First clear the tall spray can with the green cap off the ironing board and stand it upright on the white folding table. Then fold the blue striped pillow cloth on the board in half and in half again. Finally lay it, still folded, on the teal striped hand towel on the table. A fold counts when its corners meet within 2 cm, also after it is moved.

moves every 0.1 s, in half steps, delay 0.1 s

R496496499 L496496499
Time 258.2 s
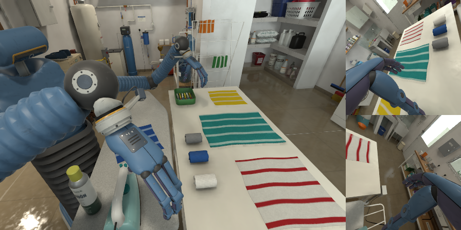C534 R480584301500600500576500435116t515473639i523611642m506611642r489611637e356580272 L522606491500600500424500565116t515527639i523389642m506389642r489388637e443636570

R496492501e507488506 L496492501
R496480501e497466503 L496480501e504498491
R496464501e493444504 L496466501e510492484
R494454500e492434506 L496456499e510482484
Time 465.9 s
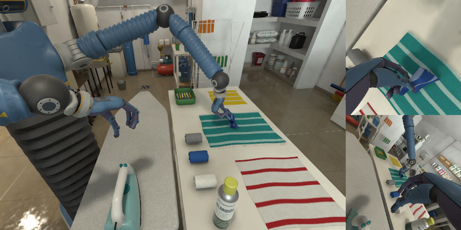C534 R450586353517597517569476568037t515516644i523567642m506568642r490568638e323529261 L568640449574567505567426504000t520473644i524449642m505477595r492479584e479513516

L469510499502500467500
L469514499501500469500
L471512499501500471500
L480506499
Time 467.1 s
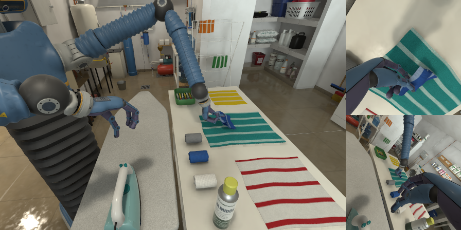C534 R450586353517597517569476568037t515516644i523567642m506568642r490568638e323529261 L558645448588548506548412503000t520472644i524449642m505477595r492479584e478507510

L469516499499500512500
L471516499498500516500
L476512498499500522500
L482510500500500525500
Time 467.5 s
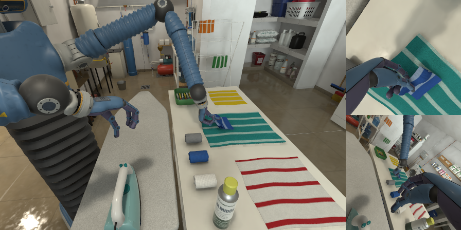C534 R450586353517597517569476568037t515516644i523567642m506568642r490568638e323529261 L553649448583556505556417503000t520472644i524449642m505477595r492479584e479508510

L488504499500500518500
hold
hold
hold
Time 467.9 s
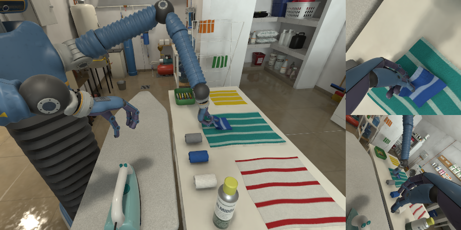C534 R450586353517597517569476568037t515516644i523567642m506568642r490568638e323529261 L551651448576564505564423504000t520472644i524449642m505477595r492479584e479510512

Lt502509500
Lt504509500
Lt506502501
Lt505502501
Lt503502502
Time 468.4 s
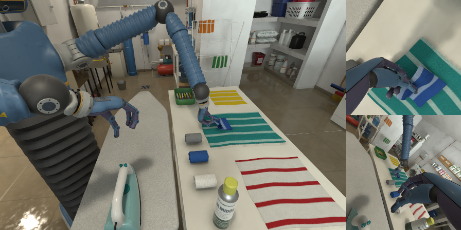C534 R450586353517597517569476568037t515516644i523567642m506568642r490568638e323529261 L551651448576564505564423504000t526479645i523453641m505477595r492479584e479510512

Lt501502501
Lt500502501
Lt500502501
hold
Lt500502501
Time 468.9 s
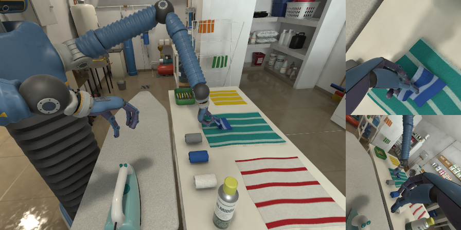C534 R450586353517597517569476568037t515516644i523567642m506568642r490568638e323529261 L551651448576564505564423504002t527482647i523453640m505477595r492479584e479510512

hold
Lt500502500
Lt500502500
L498496501500500506500
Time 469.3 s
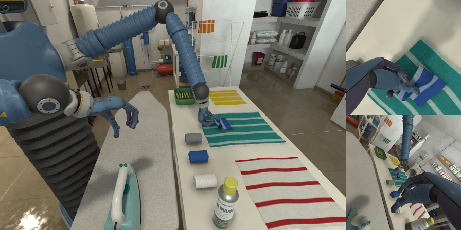C534 R450586353517597517569476568037t515516644i523567642m506568642r490568638e323529261 L551651448576564505564423504004t527484648i523453640m505477595r492479584e479510512

L500498502500500518500t500502500
L502500500499500529500
L502502500498500533500t500502500
L500504500498500534500t500502500
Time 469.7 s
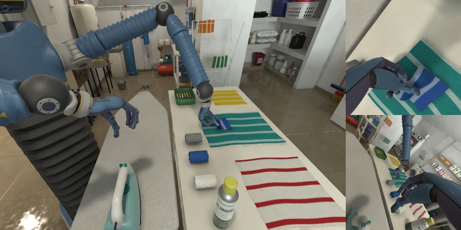C534 R450586353517597517569476568037t515516644i523567642m506568642r490568638e323529261 L551652448566575505575434504006t526486648i523453640m505477595r492479584e480516516

L498504500498500534500
L496502499499500531500t500502500
L494500499498500524500
L494500500499500514500t500502500
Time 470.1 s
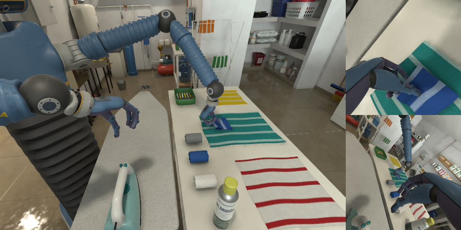C534 R450586353517597517569476568037t515516644i523567642m506568642r490568638e323529261 L550655448547588503588453505008t526488648i523453640m505477595r492479584e482524516

L494498500499500506500t500503500
L496496501t500503500
Lt500505500
Lt499508499
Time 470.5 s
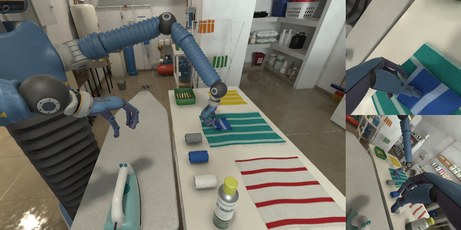C534 R450586353517597517569476568037t515516644i523567642m506568642r490568638e323529261 L549655448542591503590458506011t526491648i523453640m505477595r492479584e482525516

Lt499508499
Lt499507499
Lt499507499
L496494501501500494500t499508498
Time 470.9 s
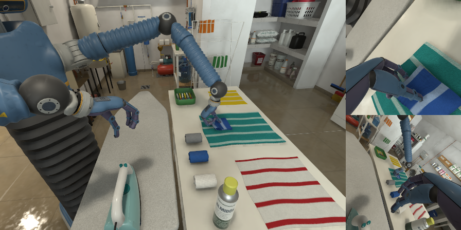C534 R450586353517597517569476568037t515516644i523567642m506568642r490568638e323529261 L549655448542591503590458506021t525501647i523453640m505477595r492479584e482525516

L492494500502500484500t499509498e498482491
L488496499502500476500t499508498
L488494499501500471500t500506499
L490496500500500475500t500506498
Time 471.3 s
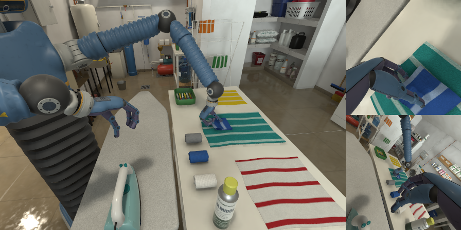C534 R450586353517597517569476568037t515516644i523567642m506568642r490568638e323529261 L549655448553585504584447505031t524511644i523453640m505477595r492479584e481519516

Lt499508498
L496496499t498513495
Lt499511496
Lt500504499
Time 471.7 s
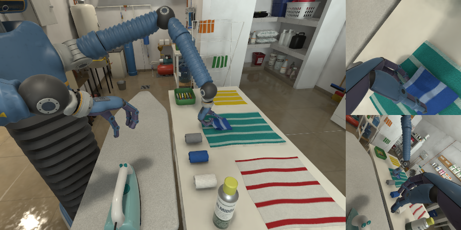C534 R450586353517597517569476568037t515516644i523567642m506568642r490568638e323529261 L549655448560580504580440505044t523524640i523453640m505477595r492479584e480518516

Lt500502500
Lt500502499
L494494500501500504500
L490496500500500515500
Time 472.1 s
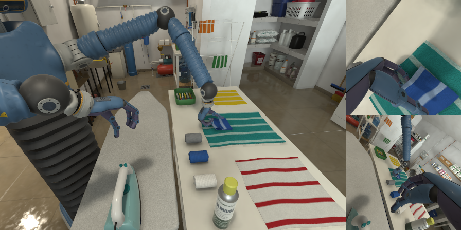C534 R450586353517597517569476568037t515516644i523567642m506568642r490568638e323529261 L548655448560580504580440505048t523528639i523453640m505477595r492479584e480518516

L484496500500500518500
L478496499499500514500
L473494500500500508500
L469490499
